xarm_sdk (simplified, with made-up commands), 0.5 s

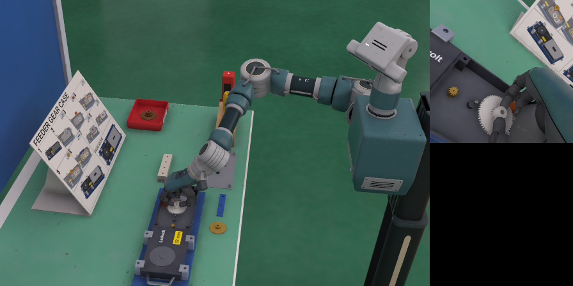R 603 63 48, 0 1 -100, 100 -1 0, 6, tips 18 32 106, 18 60 108, 7 45 63, -10 42 56, -22 42 51. Base. Camera 400 1291 1236, 6 -79 -60, -99 -10 3
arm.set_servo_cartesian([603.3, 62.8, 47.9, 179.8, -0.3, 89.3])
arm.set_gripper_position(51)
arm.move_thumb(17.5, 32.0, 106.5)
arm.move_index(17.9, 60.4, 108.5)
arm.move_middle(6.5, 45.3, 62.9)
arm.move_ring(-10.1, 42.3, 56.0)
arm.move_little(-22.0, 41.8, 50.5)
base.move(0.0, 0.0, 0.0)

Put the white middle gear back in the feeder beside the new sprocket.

arm.set_servo_cartesian([603.7, 62.6, 41.1, 179.8, -0.3, 89.3])
arm.set_gripper_position(0)
arm.move_thumb(18.4, 39.6, 102.5)
arm.move_index(19.4, 51.3, 103.9)
arm.move_middle(6.6, 44.5, 62.6)
arm.move_ring(-10.6, 41.7, 56.7)
arm.move_little(-21.6, 41.8, 50.4)
base.move(0.2, 0.1, 0.0)
